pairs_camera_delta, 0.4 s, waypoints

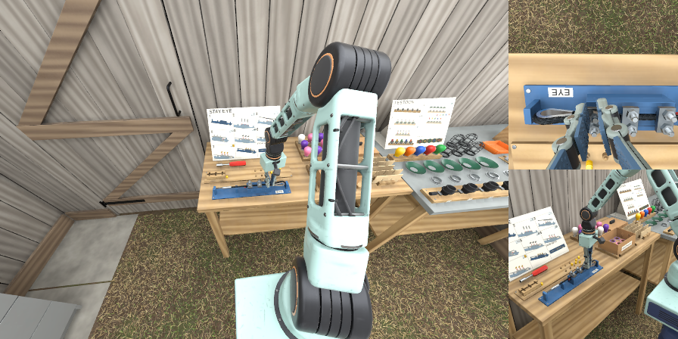R 77 64 826, 0 68 74, -93 27 -25, 13. Base. Camera 725, 0 -69 -73

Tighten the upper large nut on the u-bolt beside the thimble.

position x=-7 y=+0 z=+0 rotation rx=-0.5 ry=+33.7 rz=+36.5 grip=-4
